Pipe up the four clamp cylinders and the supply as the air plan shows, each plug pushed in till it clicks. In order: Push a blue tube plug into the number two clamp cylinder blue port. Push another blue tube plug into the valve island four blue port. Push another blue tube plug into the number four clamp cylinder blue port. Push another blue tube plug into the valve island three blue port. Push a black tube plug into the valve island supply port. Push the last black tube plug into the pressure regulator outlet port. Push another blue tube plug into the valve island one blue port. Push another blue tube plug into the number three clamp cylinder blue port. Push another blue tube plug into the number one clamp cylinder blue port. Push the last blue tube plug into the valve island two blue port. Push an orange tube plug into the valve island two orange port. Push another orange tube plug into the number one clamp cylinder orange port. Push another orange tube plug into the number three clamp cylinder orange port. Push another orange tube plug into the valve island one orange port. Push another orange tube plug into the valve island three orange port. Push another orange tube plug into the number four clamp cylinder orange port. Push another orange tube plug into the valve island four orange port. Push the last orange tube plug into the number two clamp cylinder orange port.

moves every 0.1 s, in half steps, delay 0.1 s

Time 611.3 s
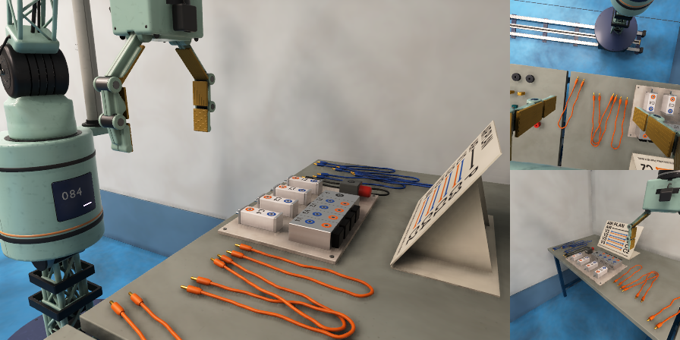C516 R464532398500600500550500587176e404363456

hold
B500504500
B500516500
B500531500
B499543500
B499550500
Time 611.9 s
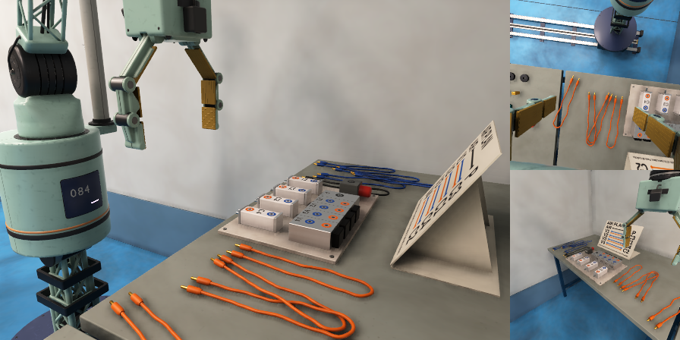C516 R468532406500600501550499587176e407363461

B500552500
B499549500
B499540500
B500526500
B500511500
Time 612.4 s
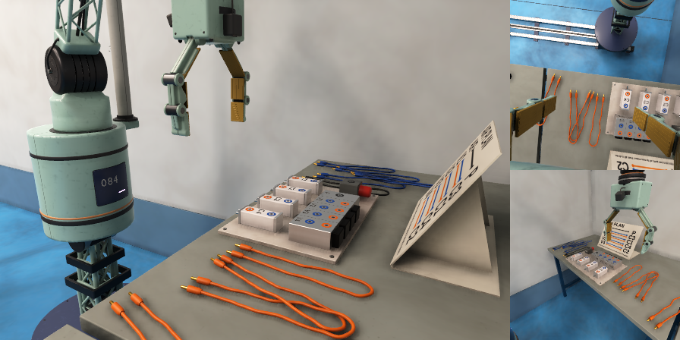C516 R481532429500600499550501587176e421363486

hold
hold
hold
hold
hold
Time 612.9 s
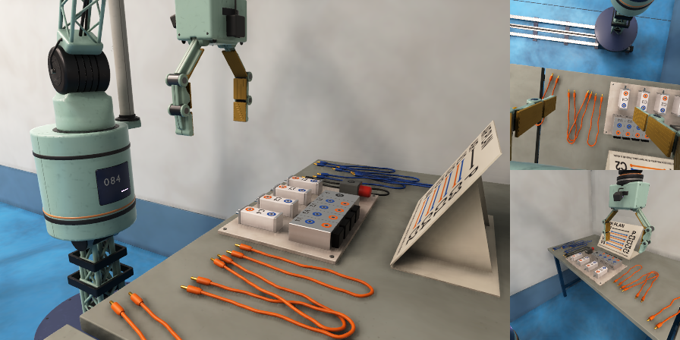C516 R481532429500600500550500587176e421363486

R510502514500500502460
R525506530502500502460
R545512553502500504460
R557518569504500506460
R566520579504500506460
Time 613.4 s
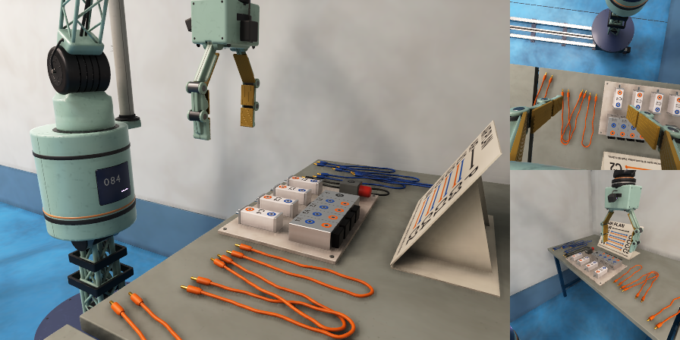C516 R488534437497600501550500587146e425364488

R568522579504500506460
R566522581506500506460
R568522579506500506460
R566520579508500504460
R566520581508502504500
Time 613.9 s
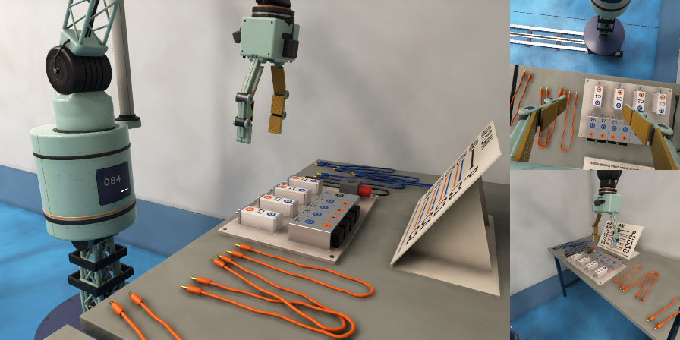C516 R507540461489599504550502587133e444371497

R566522581508502504460
R568522581508500504460
R566522579508500504460
R566522579506500504460
R566522579506500504473
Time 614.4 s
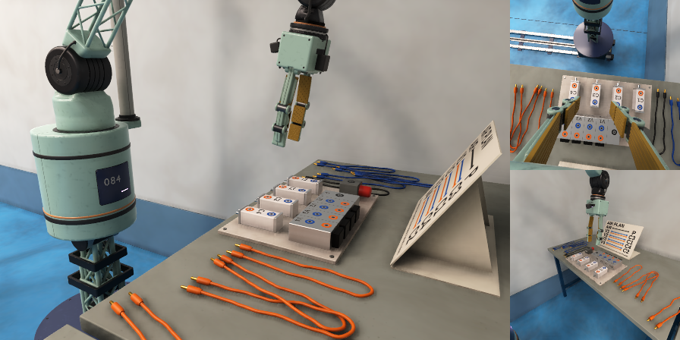C516 R523545481484598508550502586070e457378503

R568520581508502504500
R568522581508502504500
R566522579508502504500
R566522581508500504500
R566522579506500504500
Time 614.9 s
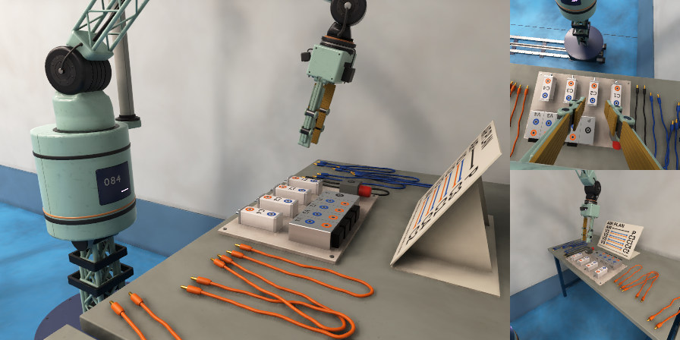C516 R541551503477597512551502586050e473388512

R568524579506502504500
R568522579508502504500
R568522579508502504500
R566522579506502504500
R566524581506502502500
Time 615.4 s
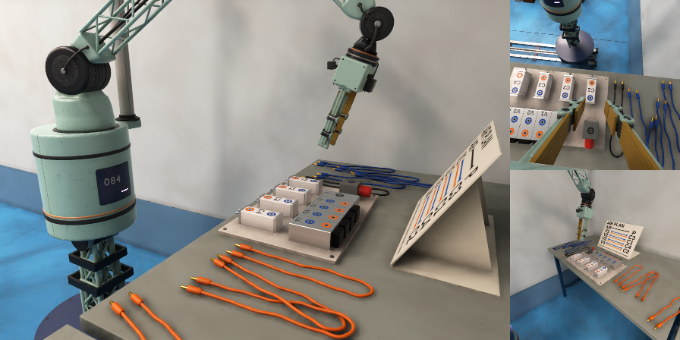C516 R559557524471595515551502586050e489403522

R568524581508500502500
R568522579508502504500
R568524579508502504500
R566524579506502504500
R566524579506502504500
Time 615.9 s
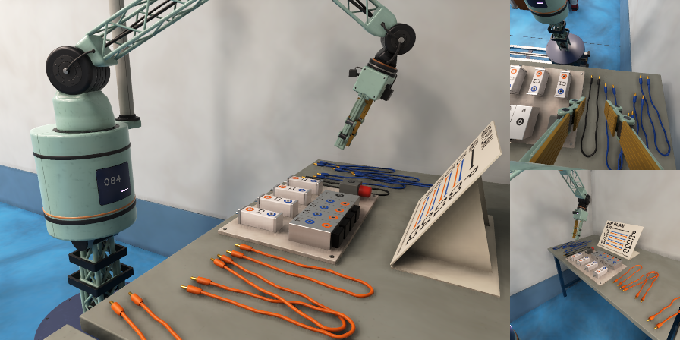C516 R577562546466592519551502586050e503421533

R568524579508502504500
R568524579508502504500
R566526579508502504500
R564532577508502504500
R549550557506502502500
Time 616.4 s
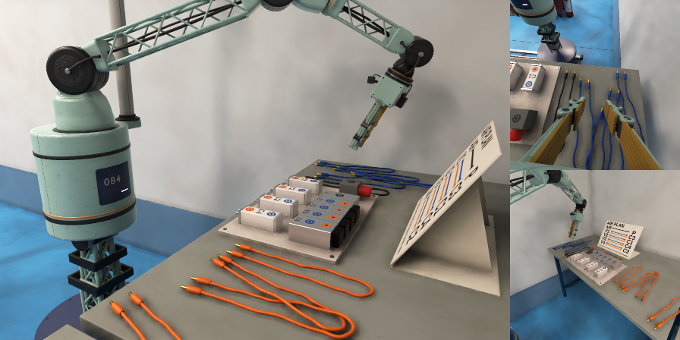C516 R594568568460589522552502586050e516447544

R531564537506502502500
R514560518
R508548502
R502524496
R502512498
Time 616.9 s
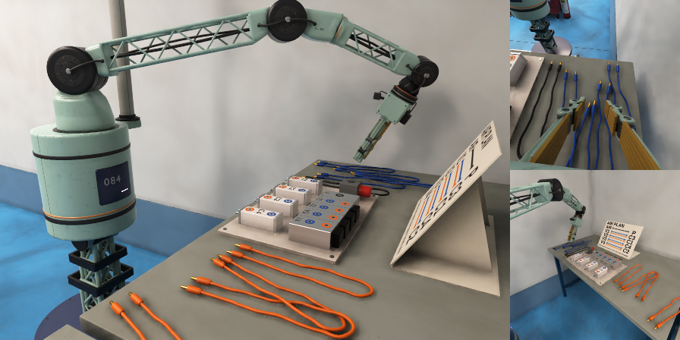C516 R600582575458588524552501585050e523471548

R500504500
hold
hold
hold
hold
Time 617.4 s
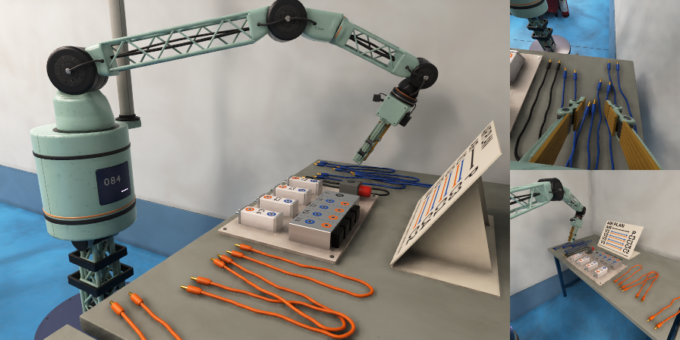C516 R600583575459588525552500585050e523470548

hold
hold
R500500498
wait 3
R514516494498502498465
R526530489496502496500
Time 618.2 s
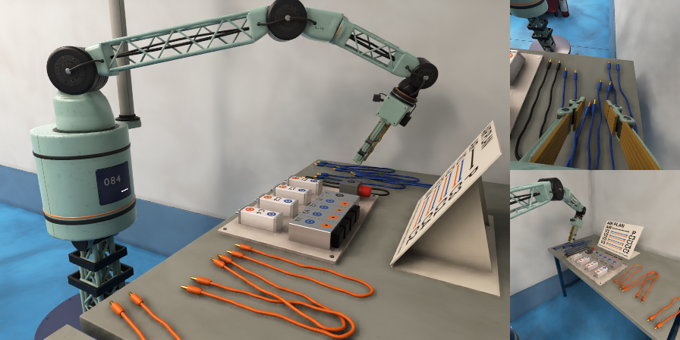C516 R600583575459588525553500585050e523471547

R520538492498502496500
R506534498
R500530500
R502528500
R502520500
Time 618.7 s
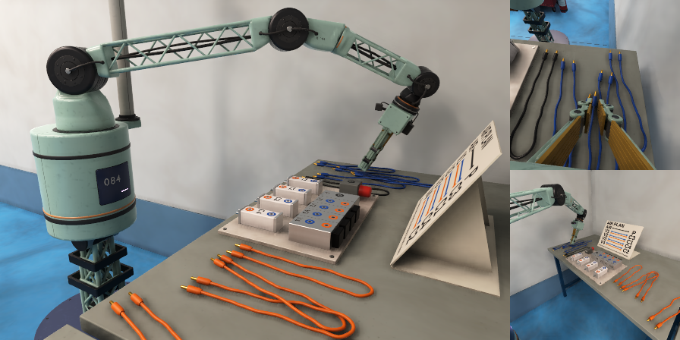C516 R603592573461589524554500584015e525478547

R502516500
R500510500
R498504500
R498502496
R498502494500500500517
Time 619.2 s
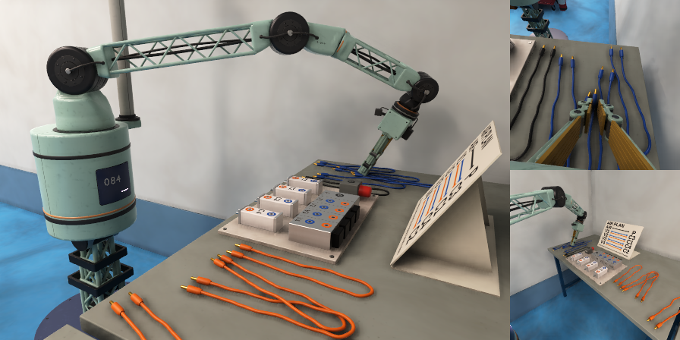C516 R603595573461589524554500584015e525480547

R498502496
hold
hold
R500498500
R500490500
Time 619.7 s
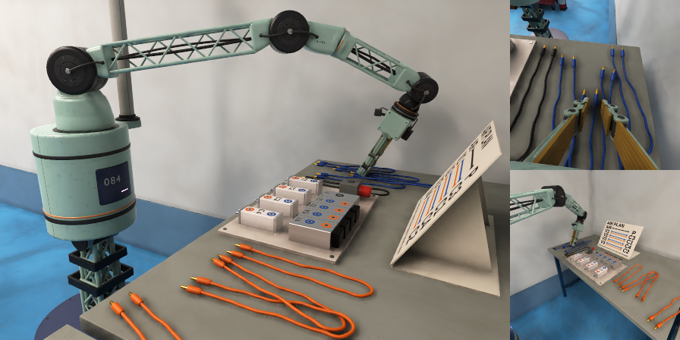C516 R603595572462589524554500584032e525479547

R498484500500500500494
R492484504
R488490508
R488492510
R488494508
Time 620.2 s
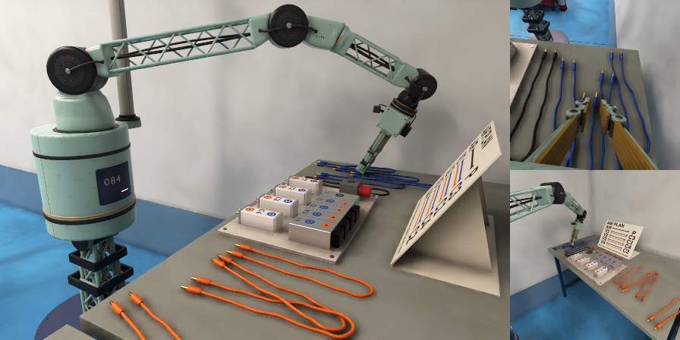C516 R602592573462589525554500584026e524474547

R492494504
hold
hold
hold
hold
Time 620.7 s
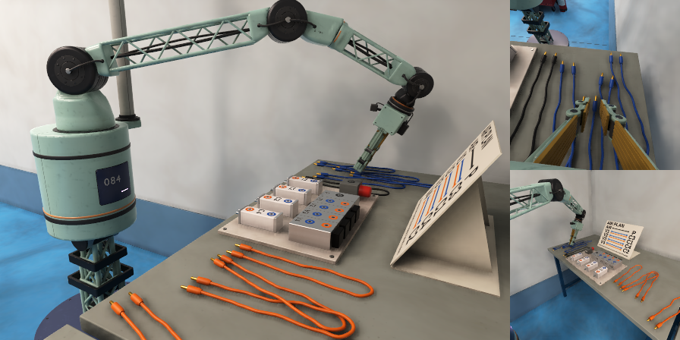C516 R600591574462589524554500584026e523471548

hold
hold
R500508502500498502492
R500516502502494502500
R500520502
R500514500
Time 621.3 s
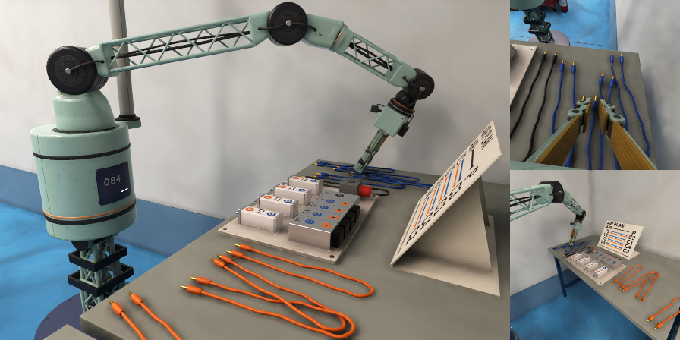C516 R600594575460588524551500586018e524475548

R500510500
hold
R500502500
R500500500500500500482
hold
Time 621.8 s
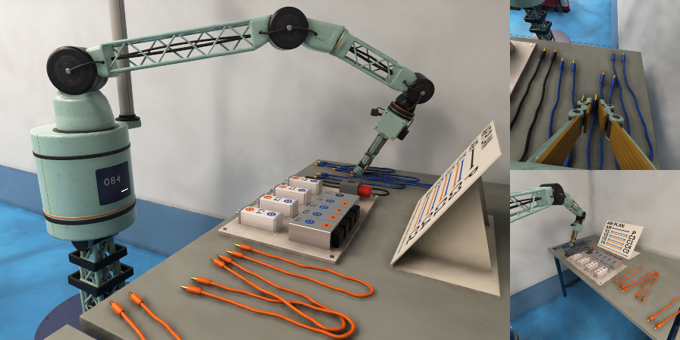C516 R600595575460588524551500586018e524476548

hold
hold
hold
hold
R500482500
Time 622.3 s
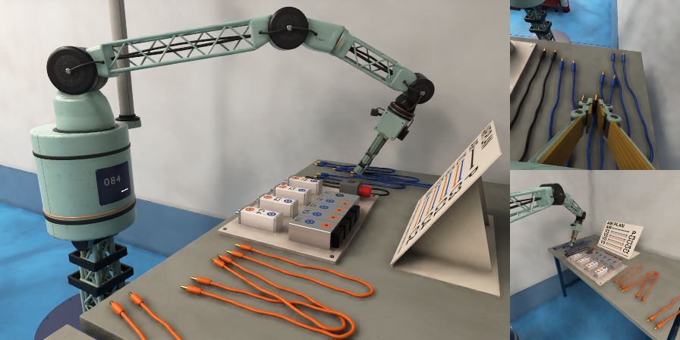C516 R600595575460588524551500586011e524476548

R500458500500500498500
R496426496500502496500
R492410492500504494500
R482418482502508490500
R474438475504512488500
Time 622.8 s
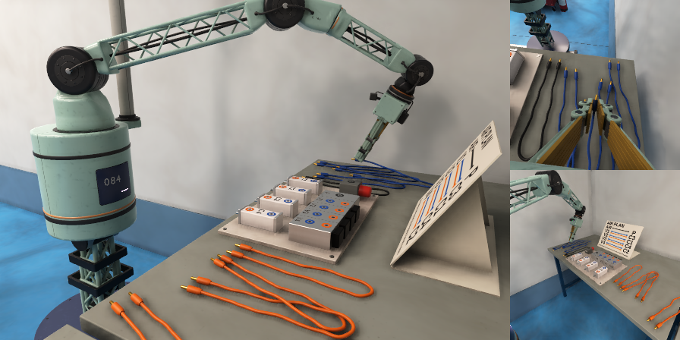C516 R599580574464590525553497585011e521462547

R467452469506514488500
R461460463506518486500
R455474459504520484500
R451482457500522480500
R447486455496524478500
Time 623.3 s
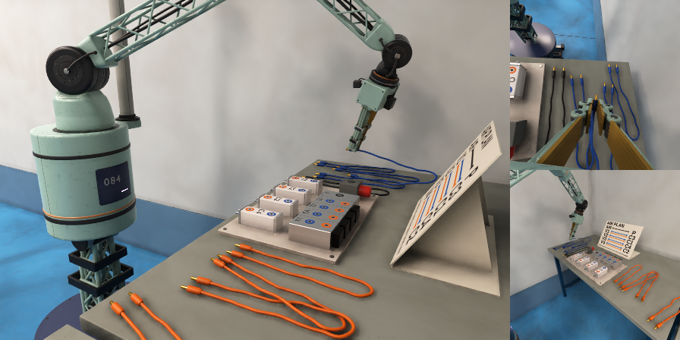C516 R587570563485593535567483573011e504422536

R443488453492524476500
R441492451488524476500
R441492453486524476500
R441492455482522476500
R441492457478520478500
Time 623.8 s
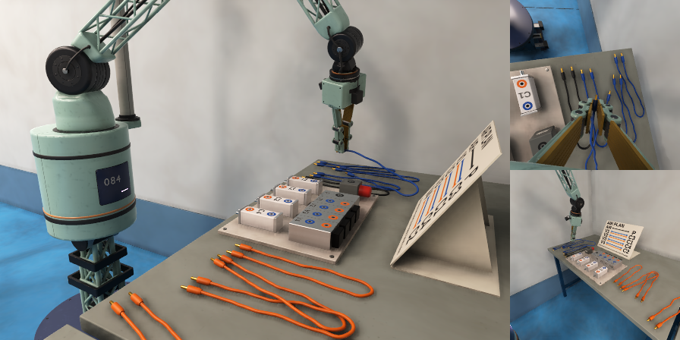C516 R573568551514595529576471559011e487400532

R443494459474518481500
R445496461470516481500
R445498463470514481500
R445500465470514481500
R443506461468510481500
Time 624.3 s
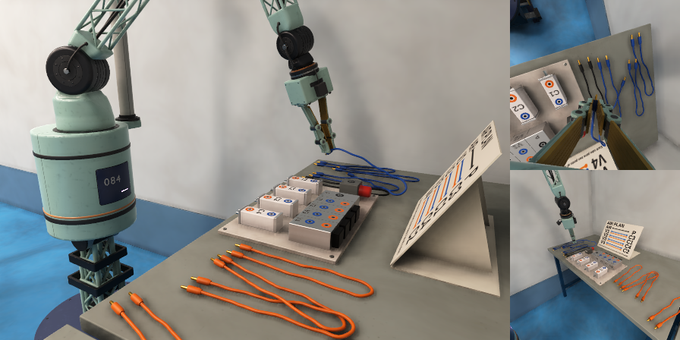C516 R558564539538592500578467553011e469382539

R433518455466508481500
R445508457464508479500
R445506457462508483500
R451508459460506487500
R455506463460504489500
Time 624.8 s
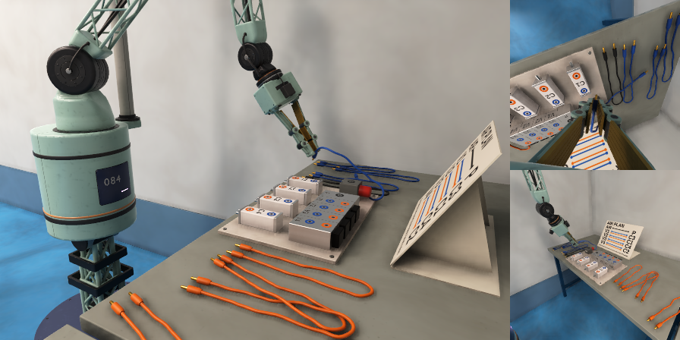C516 R543566528553581475575469558011e469382546

R459504465460504491500
R461506467458504491500
R461506469458502493500
R465508469456500493500
R467512467458500495500
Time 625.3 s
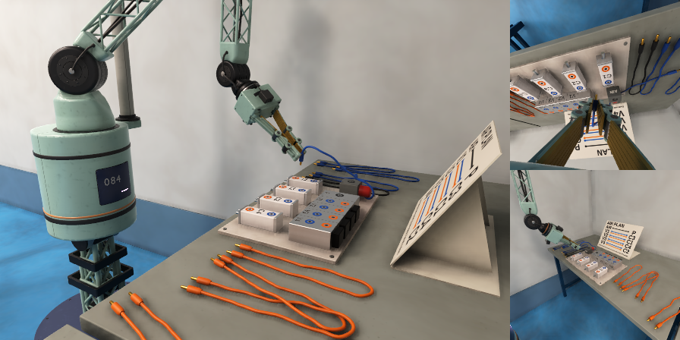C516 R531566518559564451573485567011e479392558

R479522464460500495500
R499538458468504495500
R519550460478508496500
R525550470490508496500
R522538484498506498500
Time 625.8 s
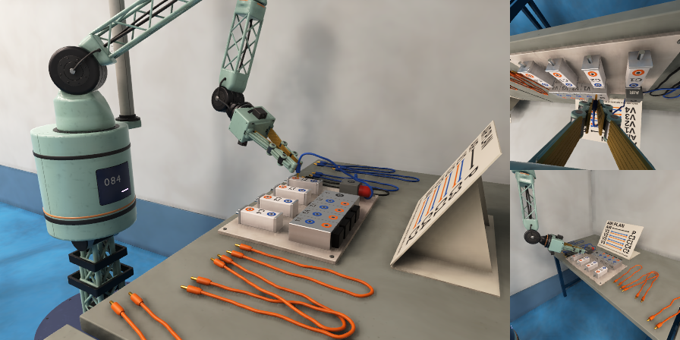C516 R529573506560547435574501568011e497415565

R516524494
R510510500
hold
hold
R500502500
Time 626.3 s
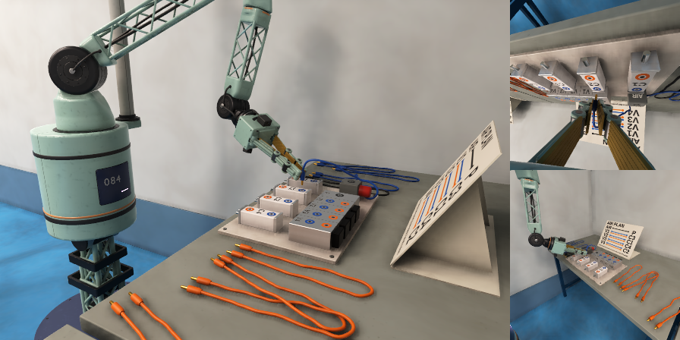C516 R531577505559546434575500566011e501421564

hold
hold
hold
hold
hold
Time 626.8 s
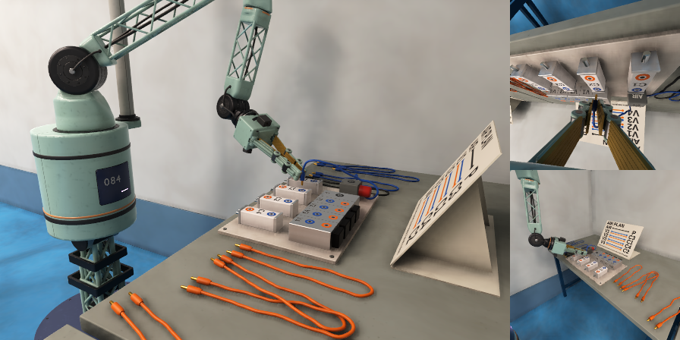C516 R531577505559546434575500566011e501421564

hold
R500510500
R500520498
R500528498
R500528500
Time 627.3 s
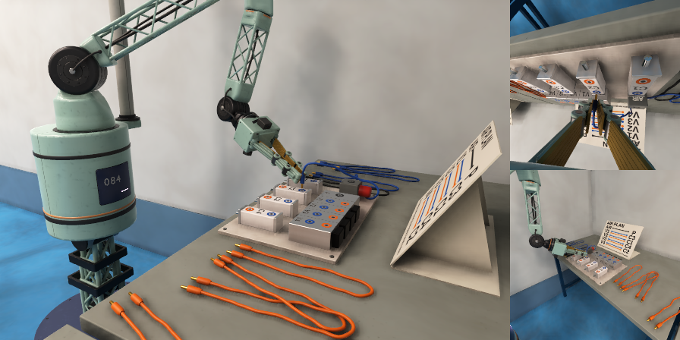C516 R531581504559546434575500566011e503425564

R500516502
R500506500500500500500
R500502500
hold
hold
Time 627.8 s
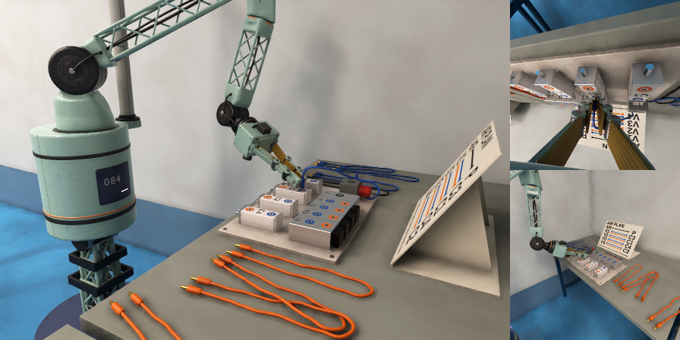C516 R531583504559546434575500567011e505428565

R500498500512500510500
R500496498522500520500
R500494498528500523500
R500494498528498523500
R500496498528498523500
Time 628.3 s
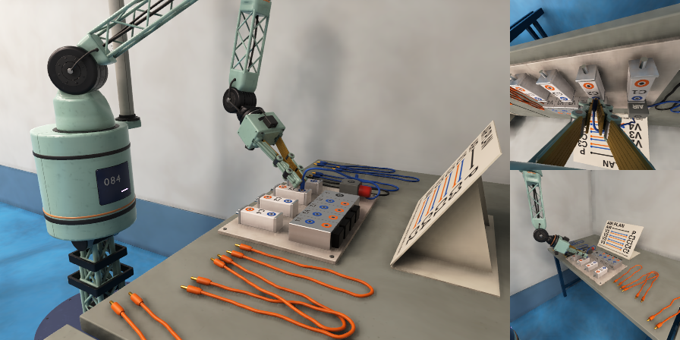C516 R532582504551563441575501566011e497414556

R500496498524498518500
R500500500514498510500
R500506500
R498514500
R500520500
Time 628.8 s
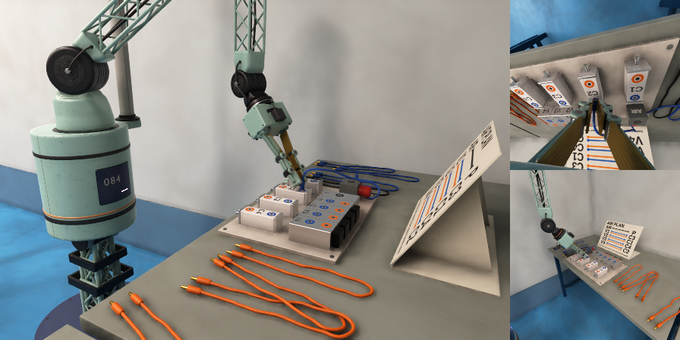C516 R532582504544576452574499567011e487399543

hold
hold
R500514498
R500510498504500502514
R500502498502500504509
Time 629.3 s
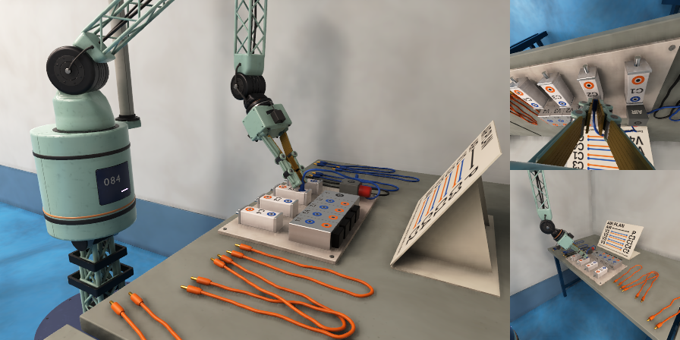C516 R532583504544576451574500567011e488401545

R500498498
hold
hold
hold
hold
hold
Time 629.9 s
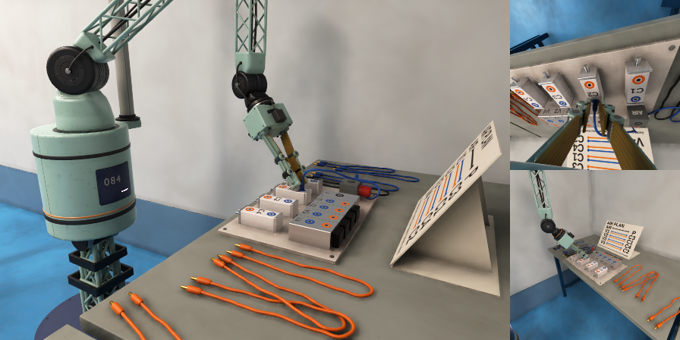C516 R532583504542577452575501567021e487400544

R494484508500500498500
R486466516500498498500
R473442527500494496500
R469428535502494496500
R477424540510496496500
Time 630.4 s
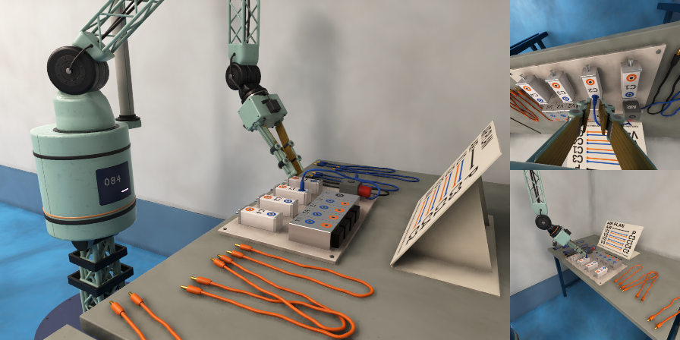C516 R528574508546576453573499569021e481393546

R493436542520498498500
R515462538528500503500
R535482535534500507519
R545496535538498509500
R545496537538498511500
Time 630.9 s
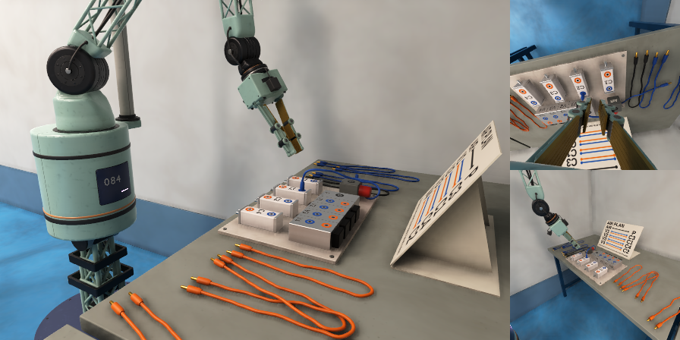C516 R530562519545584470572485567021e463377544

R547494539538496513500
R551492539538492515500
R551492537536490517500
R555490541534490519500
R563482545534488519500
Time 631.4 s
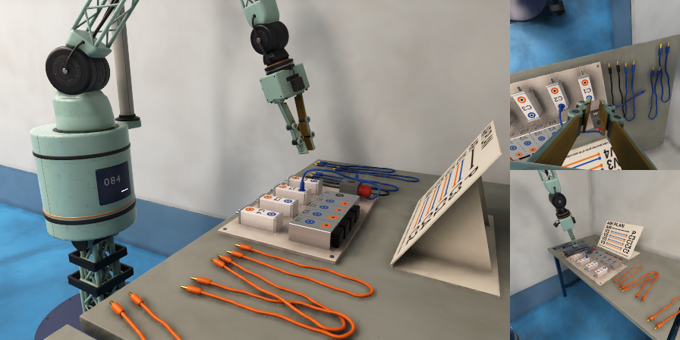C516 R541563529532595500573475564025e461376533

R559488543532486519500
R557494543530484519500
R555498543528484521500
R555500543524482524500
R557502543521480526500
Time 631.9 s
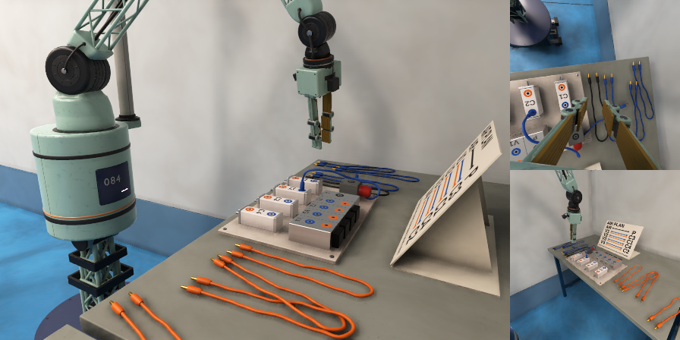C516 R556560540510596525570475567040e472385528

R555502547515478526500
R555504547513476526500
R553512549509476526500
R551524547505478526500
R545538543498480524500
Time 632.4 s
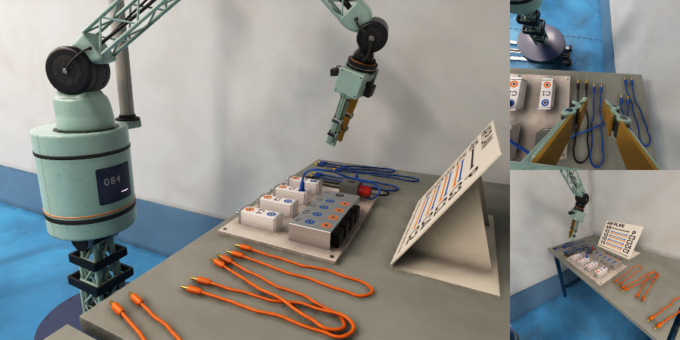C516 R570561553479592532560486579040e493407531

R541550539496482522500
R533564533498486520500
R524578522498492516500
R512576512500496510500
R504560506
